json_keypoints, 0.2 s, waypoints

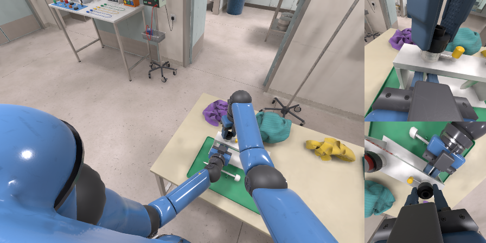R 634 71 182, 0 0 -100, -66 75 0, 39. L 632 71 91, 94 0 -34, 0 -100 0, 14. Base. Camera 98 36 867, 56 30 -77, 47 -88 0
{"right": {"points": [633.6, 71.6, 301.7, 653.3, 49.3, 181.8, 614.1, 93.6, 181.7]}, "left": {"points": [519.0, 71.1, 132.7, 631.7, 54.3, 91.3, 631.6, 88.6, 91.4]}, "base": [0.0, 0.0, 0.000]}

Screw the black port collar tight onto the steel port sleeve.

{"right": {"points": [633.3, 71.3, 302.4, 657.9, 43.3, 182.4, 608.6, 98.8, 182.3]}, "left": {"points": [518.7, 71.2, 132.4, 631.4, 61.5, 91.2, 631.4, 81.5, 91.3]}, "base": [0.0, 0.1, 0.000]}
